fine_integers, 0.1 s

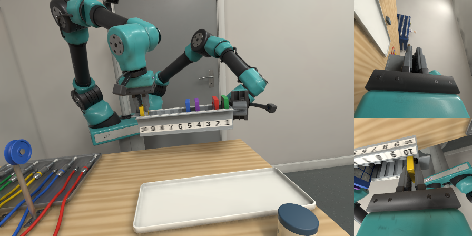R 645 -84 189, -21 15 -97, -55 -84 -2, 11. L 819 150 159, 67 -74 0, 0 0 100, 8. Camera 1188 -255 291, -85 45 -26, 49 87 -9
64457,-8402,18874,-29036,8607,3703,1104,81854,15029,15873,14970,5772,5765,794

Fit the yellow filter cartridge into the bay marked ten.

64456,-8403,18874,-29031,8612,3707,2204,81844,15026,15929,14898,5858,5668,0
